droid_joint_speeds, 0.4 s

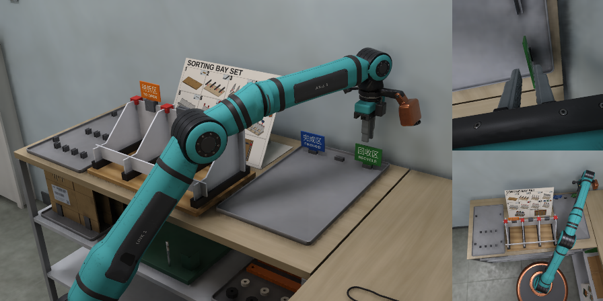R joints 38 35 50 0 95 63, 794 -565 114, 0 0 -100, 98 -19 0, 19. Base. Camera -730 -896 827, 79 42 -44, 45 -89 -5

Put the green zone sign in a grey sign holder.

[0.00, 0.00, 0.00, 0.00, 0.00, 0.00, 0.83, 0.000, 0.000, 0.000]
